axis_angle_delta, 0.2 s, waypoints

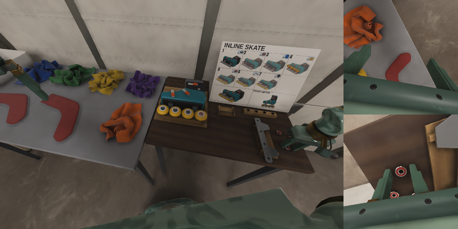R 282 -546 816, 0 0 -100, 42 91 0, 35. L 398 320 1108, 0 0 -100, -45 89 0, 110. Base. Camera 159 -12 1316, 60 -10 -80, -16 -99 0

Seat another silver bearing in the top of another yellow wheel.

right position: 0.0 0.0 0.0; gripper: 0.0
left position: 0.0 0.0 0.0
base: 0.0 0.0 0.0
